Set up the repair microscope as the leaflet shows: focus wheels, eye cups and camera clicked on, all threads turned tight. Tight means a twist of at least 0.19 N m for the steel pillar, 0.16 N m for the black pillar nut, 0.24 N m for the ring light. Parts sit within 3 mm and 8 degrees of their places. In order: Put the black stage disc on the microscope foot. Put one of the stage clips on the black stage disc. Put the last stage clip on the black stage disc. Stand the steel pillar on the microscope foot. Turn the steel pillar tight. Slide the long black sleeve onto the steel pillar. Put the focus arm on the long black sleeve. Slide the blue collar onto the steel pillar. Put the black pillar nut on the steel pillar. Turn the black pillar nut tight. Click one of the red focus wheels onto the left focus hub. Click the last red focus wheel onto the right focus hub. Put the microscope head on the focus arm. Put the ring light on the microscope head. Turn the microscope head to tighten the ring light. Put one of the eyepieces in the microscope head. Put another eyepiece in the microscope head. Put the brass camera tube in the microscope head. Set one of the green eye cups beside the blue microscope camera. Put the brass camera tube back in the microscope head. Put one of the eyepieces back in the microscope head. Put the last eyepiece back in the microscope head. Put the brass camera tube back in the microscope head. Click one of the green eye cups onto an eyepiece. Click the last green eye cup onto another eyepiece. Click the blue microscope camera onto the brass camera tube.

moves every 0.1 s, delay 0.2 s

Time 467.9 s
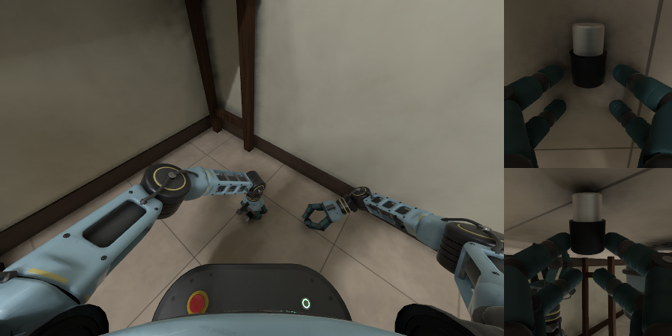C550 R560667320419557487516500401025t519479631i519520631m481511629r481488629e608586270 L504676336500600500427500569042t519529631i519471631m481471631r481529631e454576300 E500550

R506501501t500505499i500492498m500504502r500496502
R505501501t500504499i500494498m500505502r500495502
R504501500m500504501
R503500500t500503499i500495498m500503501r500497501
Ri500494498
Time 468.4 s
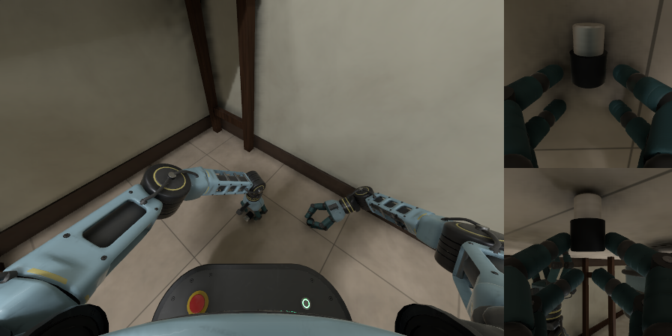C550 R563667321419557487516500401026t519479631i519521631m481512629r481487629e608586270 L504676336500600500427500569042t519529631i519471631m481471631r481529631e454576300 E500550

Rt500505499i500491498m500498500r500501500
Rt500508498i500488497m500495498r500505498
Rt500509497i500487496m500493497r500507497
Rt500508498i500488496m500496498r500504498
Rt500505499i500492498m500499500r500501500 Lt500494500i500506500m500506500r500495500
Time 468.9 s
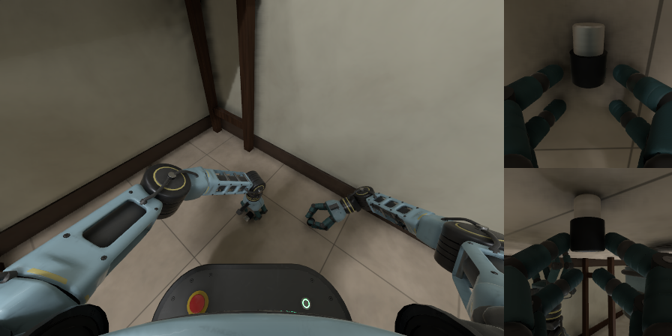C550 R564668321419557487516500401025t519479631i519521631m481511629r481488629e608586270 L504676336500600500427500569042t519529631i519471631m481471631r481529631e454576300 E500550

Rt500501500i500497499m500502501r500498501 L499500499t500498500i500502500m500503500r500498500
Rt500499500i500501500m500504501r500496501 L499501499t500495499i500508499m500508499r500492499
R500499500t500497500i500503500m500505501r500495501 L499501500t500495500i500505500m500505500r500496500
Rt500495500i500505500m500507501r500493501 Lm500505500r500496500
Rt500489500i500511500m500516502r500485502 Lt500496500i500504500m500504500r500496500
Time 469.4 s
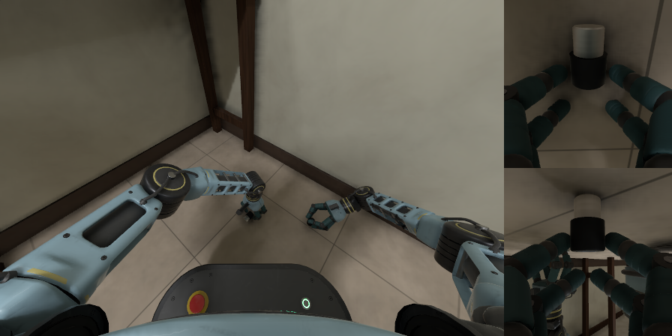C550 R564668321419557487516500401028t519478631i519522631m481511629r481489629e608586270 L504676336500600500427500569032t519525631i519476631m481476631r481524631e454576300 E500550

Rt500494500i500507500m500515502r500485502 Lt500499500i500501500m500501500r500500501
Rm500512501 Lt500497499i500506499m500505499r500496499
Lt500493498i500511497m500509497r500492497
Rm500504500r500497500 Lt500491497i500513496m500512496r500489496
Rr500498500 Lm500508497
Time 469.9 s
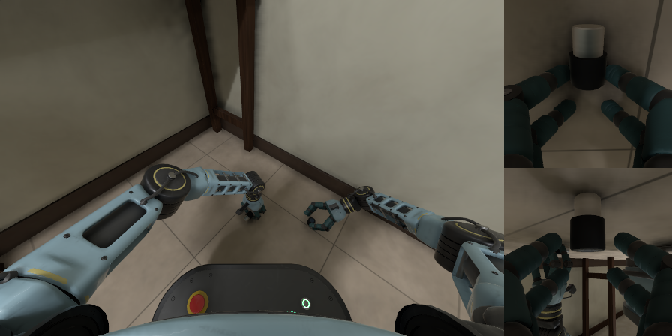C551 R564667321419557487516500401045t519470631i519530631m481527631r481473631e608586270 L504677336500600500427500569026t519521631i519479631m481482631r481520630e454576299 E500550

Lt500491497i500514495m500506498r500493498
Lr500496499
Lr500498500
hold
R501498500
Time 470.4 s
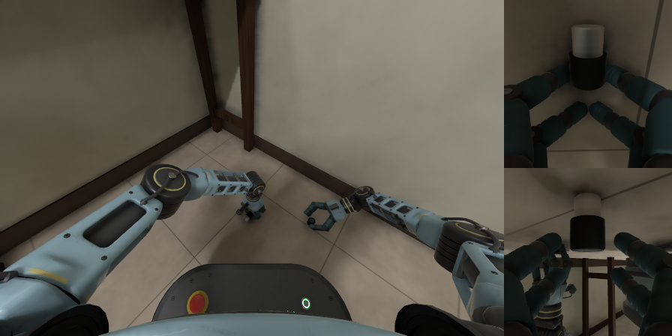C551 R564667321419557487516500401045t519470631i519530631m481530631r481470631e608586270 L504677336500600500427500569025t519520631i519479631m481493627r481509627e454576299 E500550

R503497500 L500498499501502499500
R506494501 L500497499503505497500
R510492501 L500495499506508494500
R514489502 L500494498508510491500
R515488502 L499493497509512490500
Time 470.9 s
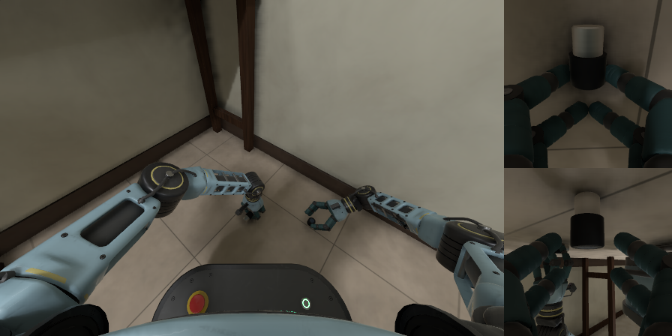C551 R565666321419557487516500401045t519470631i519530631m481530631r481470631e608586270 L504676336503600502430500571025t519520631i519479631m481493627r481509627e453575300 E500550

R515488503 L499492496509513489500e468494503
R512491502 L499492496509513488500e467498501
R508494501 L499493496508513487500
L499493497507513487500
R501498500 L498493497507514487500
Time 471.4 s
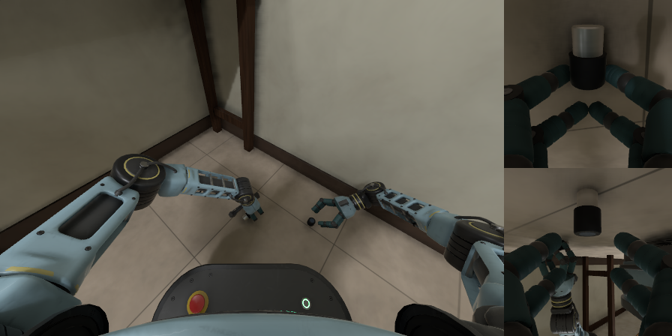C551 R571662322419557487516500401045t519470631i519530631m481530631r481470631e610583270 L504673335520597514444500583025t519520631i519479631m481493627r481509627e441571302 E500550

L498493497507514487500
L498494497506513486500
L498495497505513486500e476508492
L497496498505513486500e475513489
L497496498505513486500e475518486
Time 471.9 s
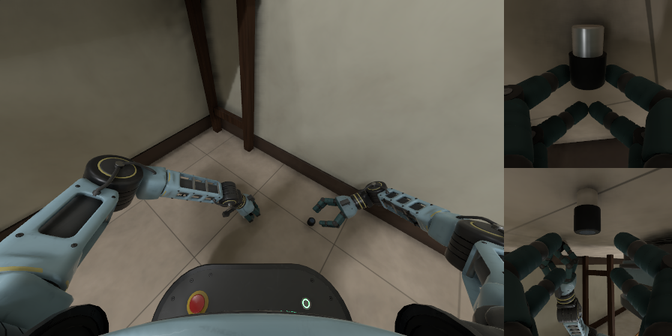C551 R572661322419557487516500401045t519470631i519530631m481530631r481470631e610583269 L504670334542589517463500593025t519520631i519479631m481493627r481509627e429570301 E500550

L497496498504513485500
L497496499504513485500
L497496499503514485500
L496496499503514485500
L496496499502514485500
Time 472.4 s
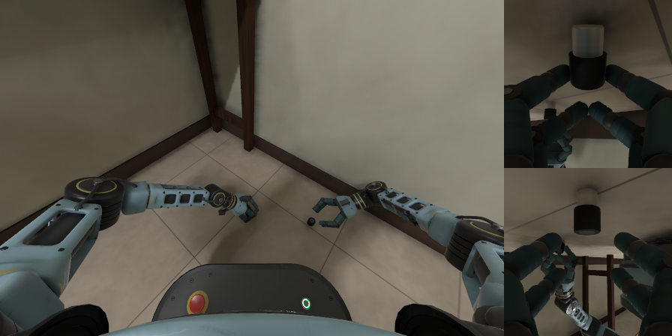C551 R572662322419557487516500401045t519470631i519530631m481530631r481470631e610583270 L504668333563577511482501598025t519520631i519479631m481493627r481509627e418579295 E500550

L496497500502513485500
L497498500502512486500
L498498499501509489500
L499498499501506493500
hold
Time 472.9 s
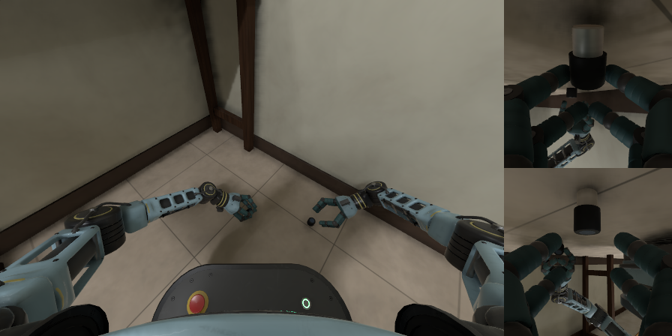C550 R572662322419557487516500401045t519470631i519530631m481530631r481470631e611583270 L502667333579561498502501600025t519520631i519479631m481493627r481509627e416592285 E500550

hold
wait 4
L501500500
hold
hold
hold
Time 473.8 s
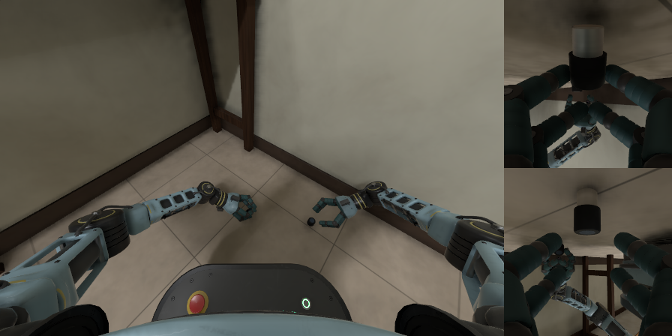C550 R572662322419557487516500401045t519470631i519530631m481530631r481470631e610583270 L502667333582558495506500600025t519520631i519479631m481493627r481509627e418594284 E500550

L499500500500500498500
L499500500500500497500
L499501500500500495500
L498502500500500495500
L498502500500500496500
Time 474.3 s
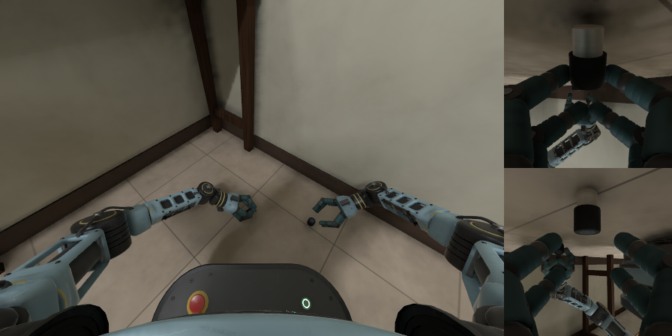C550 R572662322419557487516500401045t519470631i519530631m481530631r481470631e610583270 L502667333583556495506500600025t519520631i519479631m481493627r481509627e418595283 E500550

L497501499
L496500500500500499500
L494500500
L494500500
L493500500
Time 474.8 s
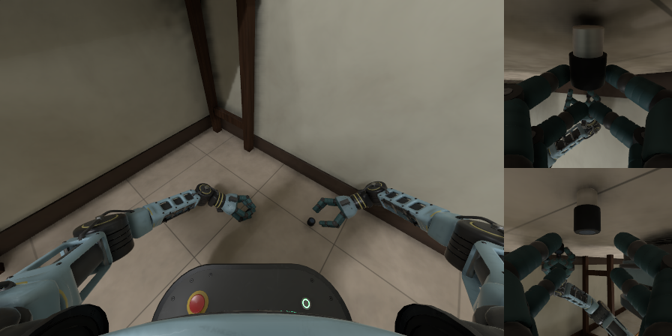C550 R572662322419557487516500401045t519470631i519530631m481530631r481470631e610583270 L501667333585552495506500600025t519520631i519479631m481493627r481509627e419597282 E500550

L493501500
L493501500
L493502500
L494502500
L495501500
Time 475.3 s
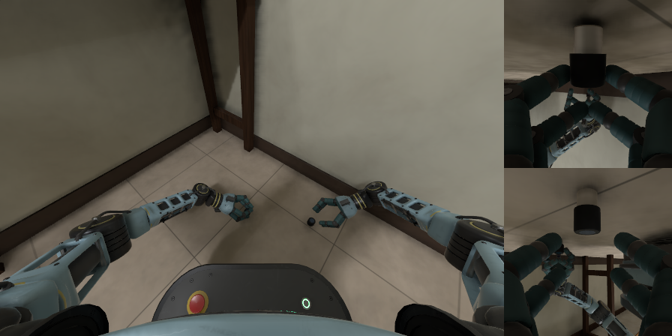C550 R572662322419557487516500401045t519470631i519530631m481530631r481470631e610583270 L499667333585552495506500600025t519520630i519479631m481493627r481509627e418597282 E500550

L497501500
hold
hold
hold
L500500499t500496499i500508498
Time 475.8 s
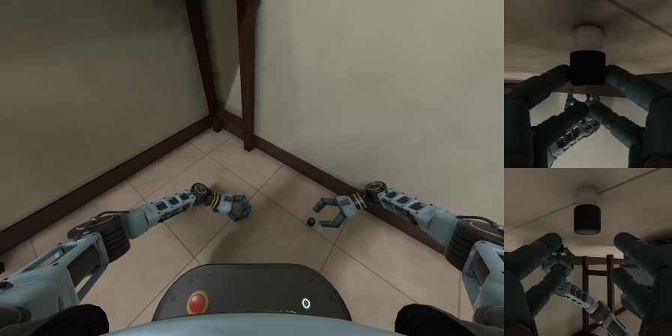C550 R572662322419557487516500401045t519470631i519530631m481530631r481470631e610583270 L497667333585552495506500600025t519520630i519479631m481493627r481509627e417597281 E500550

Lt500501500i500501500
Lt500502500i500498500m500498500r500502500
L500499500t500504500i500496500m500495501r500505501
L500499500t500509500i500490500m500484502r500515502
Lt500509500m500482503r500516503
Lt500504500i500495500m500485503r500514502
Lm500490502r500509502
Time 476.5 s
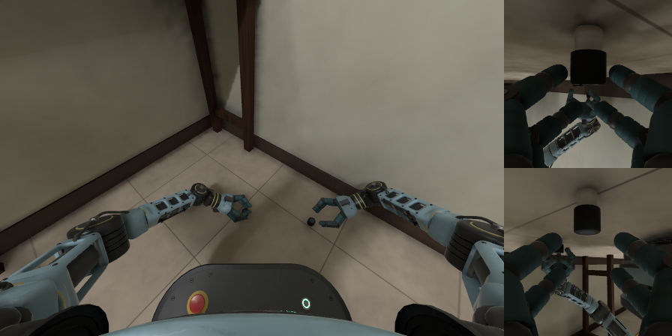C550 R572662322419557487516500401045t519470631i519530631m481530631r481470631e611583270 L497667333585552495506500600039t519528631i519473631m481484628r481517629e417597281 E500550

Lr500506501
hold
Lm500498500
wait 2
R498498500503499496500t500506499i500494499m500495500r500505500
R496497499507496491500 L498498500
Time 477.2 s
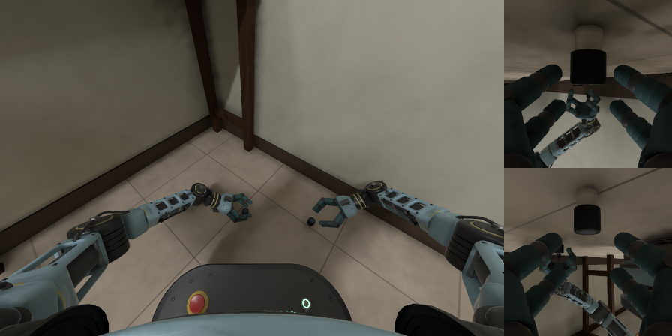C550 R572662322419557487516500401045t519470631i519530631m481530631r481470631e611583270 L497667333585552495506500600044t519530631i519470631m481470631r481529631e417597281 E500550

R495495499511493483500t500505500i500495500r500505500e518476492 L491494500
R493494498515490477500t500504500i500496500m500495500r500505500 L483489501
R492494498517487472500t500502500 L478484501504502505500
R491494498517484470500t500505499i500492498m500491498r500509498 L479482501508505511500
R491494498516482468500t500501500i500498500m500498500r500502500 L489484500513510520500
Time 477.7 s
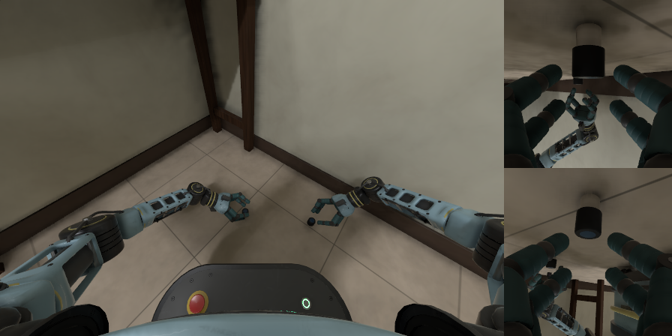C550 R570661322435575489527509404031t519477631i519524631m481524631r481477631e616576267 L493665333585552495506500600044t519530631i519470631m481470631r481529631e415595281 E500550

R491494499514481468500t500505499i500494499m500494499r500506499 L500487500517515527500
R491495499512481468500t500499501i500502501m500503501r500497501 L508491499518519532500
R491497499510482470500 L510493500518521534500
R493501500508486476500 L510494500516523534500
R495504501505491483500 L510495501514524534500
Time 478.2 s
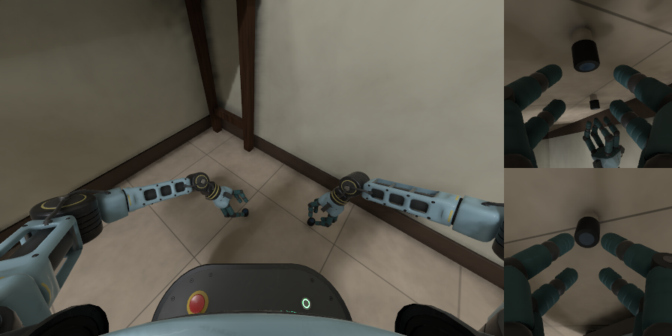C550 R567659321480598495556508418024t519480631i519520630m481519630r481481631e618568269 L491660333560580495529484594044t519530631i519470631m481470631r481530631e408582287 E500550

R498504501502495491500 L510496501511524534500
L511497501508523533500
L509500500505519527500
L507504499503514519500
L504505499501508510500
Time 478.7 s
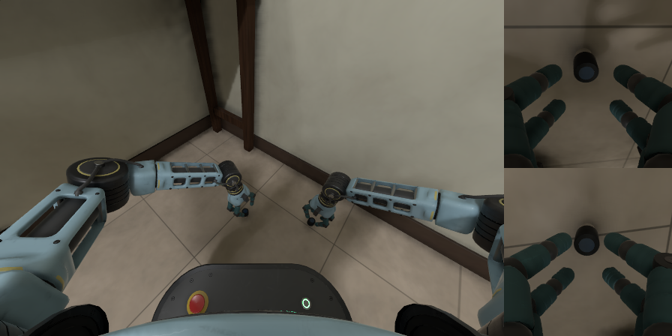C551 R566661321499600500566500425027t519479631i519522631m481522631r481479631e614569274 L494659333513599499567492574044t519530631i519470631m481470631r481530631e425570300 E500550

hold
hold
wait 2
R499501499 L500501499t500496500i500505500m500505500r500495500
R499504499501500499500 L500504499
R499508499 L500509499t500496500i500505500
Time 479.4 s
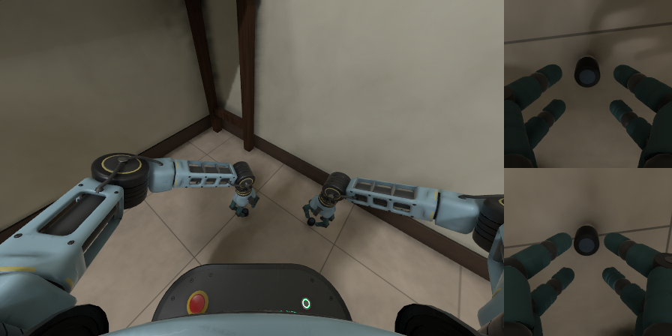C551 R566661321499600500566500425027t519479631i519522631m481522631r481479631e614569274 L495661333500600500574500567044t519530631i519470631m481470631r481530631e435570302 E500550

R499512499 L501513499t500496500i500505500m500504500r500495500
R499515499 L500515499t500499500i500503500m500502500r500498500
R499516500 L500516499t500496499i500508498m500507498r500493498
R499515500 L500516499t500499500i500502500m500502500r500498500
R500513499 L500514500t500496500i500506499m500506499r500494499
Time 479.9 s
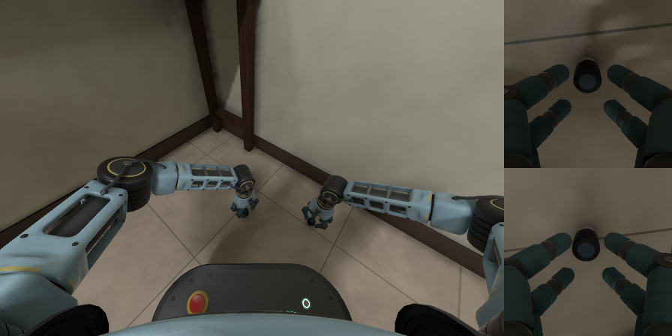C551 R566665321500600500566500425027t519479631i519522631m481522631r481479631e613570275 L495665333501600500574500567032t519524631i519476631m481476631r481523631e436572302 E500550

R500509500 L500510500t500500501i500501500m500500501r500500501
R500505500 L500506500t500496499i500505499m500505499r500495499
R500502500 Lt500501500i500497501m500497501r500503501
L500501499500500501500i500496501m500497501
hold
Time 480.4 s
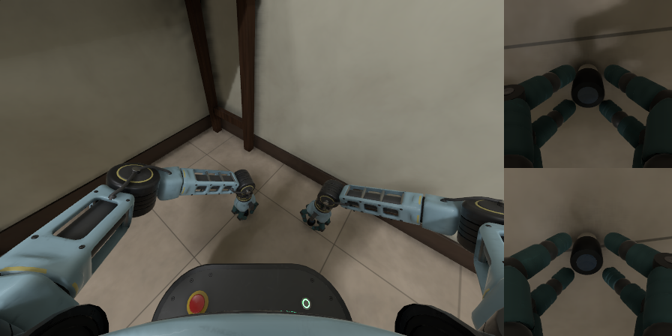C551 R566670321500600500566500425027t519479631i519522631m481522631r481479631e611573276 L495671333501600500574500567023t519521631i519482630m481481630r481519630e438575301 E500550

L500499500
hold
hold
hold
Rt500506500i500495500m500495500r500505500 Lt500496500i500505500m500505500r500495500
hold
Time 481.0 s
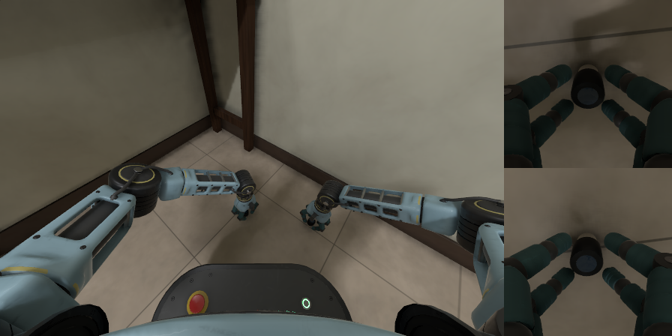C551 R566670321500600500566500425027t519479631i519522631m481522631r481479631e611573276 L495671333500600500574501567028t519522631i519478631m481478631r481521631e439576301 E500550

Rt500506500i500495500m500495500r500505500 Lt500496500i500505500m500505500r500495500
Rt500506500i500495500m500495500r500505500 Lt500496500i500505500m500505500r500495500
Rt500506500i500495500m500495500r500505500 Lt500496500i500505500m500505500r500495500
Rt500506500i500495500m500495500r500505500 Lt500496500i500505500m500505500r500495500
Rt500506499i500495500m500495500r500505500 Lt500496500i500505500m500505500r500495500
